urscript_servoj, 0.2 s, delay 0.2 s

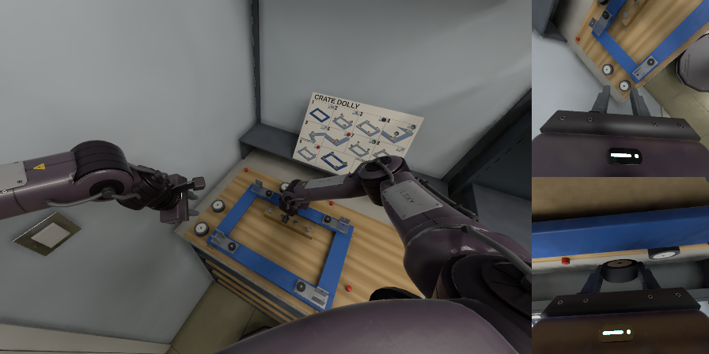R joints 66 33 -117 66 -38 -55 -10, 596 -371 64, 53 -58 -62, 75 67 1, 59. L joints 108 38 -113 114 -53 -8 -117, 507 58 316, 34 -28 -90, -91 15 -39, 36. Torso joints 921. Base. Camera 133 -27 791, 63 -23 -74, -34 -94 0
servoj([1.1547, 0.5800, -2.0366, 1.1501, -0.6552, -0.9625, -0.1723]) # right
rq_move(118) # right
servoj([1.8829, 0.6600, -1.9674, 1.9894, -0.9182, -0.1320, -2.0436]) # left
rq_move(172) # left
set_torso([0.921])
set_base([0.000, 0.000, 0.0000])

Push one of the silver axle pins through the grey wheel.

servoj([1.4493, 0.9213, -2.2286, 1.6551, -0.4230, -0.9703, -0.3403]) # right
rq_move(140) # right
servoj([1.8845, 0.6608, -1.9665, 1.9915, -0.9197, -0.1317, -2.0420]) # left
set_base([0.000, 0.000, 0.0002])
